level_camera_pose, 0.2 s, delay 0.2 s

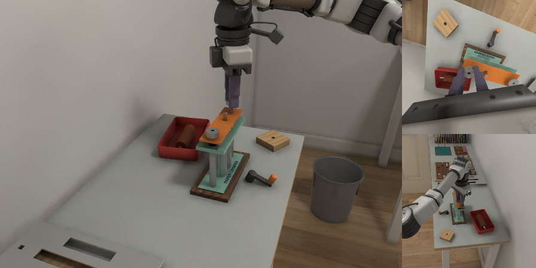R 60 294 670, 0 100 0, 16 0 -99, 23. Base. Camera 451, -1 49 87, 100 2 0
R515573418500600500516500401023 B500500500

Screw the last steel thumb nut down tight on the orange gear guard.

R515576417500600500516500401000
